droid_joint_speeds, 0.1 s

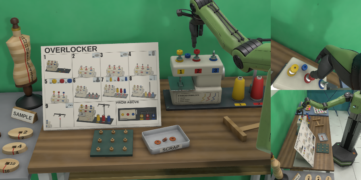R joints 57 36 60 -90 32, 623 -549 271, 0 0 -100, 53 -85 0, 21, tips 15 22 125, 15 72 125, 6 43 74, -10 41 66. Torso joints 770. Base. Camera -72 757 856, 54 -69 -48, -80 -60 -3

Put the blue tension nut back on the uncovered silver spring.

[-0.13, -0.09, -0.15, 0.30, 0.07, 0.78, 0.000, 0.000, 0.000, 0.000, 0.000, 0.000, 0.000, 0.000, 0.000, 0.000, 0.000, 0.000, 0.000, 0.000, 0.000, 0.00]
